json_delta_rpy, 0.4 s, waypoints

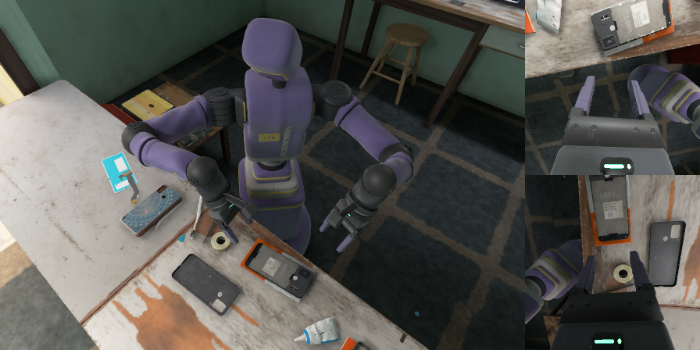R 420 -125 110, 29 38 -88, 80 -60 1, 50. L 459 88 109, 23 -43 -87, -89 -46 -1, 50. Camera 772 -109 759, -62 6 -79, 9 100 0

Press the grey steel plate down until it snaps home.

{"right": {"position": {"x": 0.1, "y": 0.0, "z": -0.3}}, "left": {"position": {"x": -1.1, "y": 5.5, "z": 0.8}, "rotation": {"roll": 0.1, "pitch": 0.2, "yaw": 0.0}}}
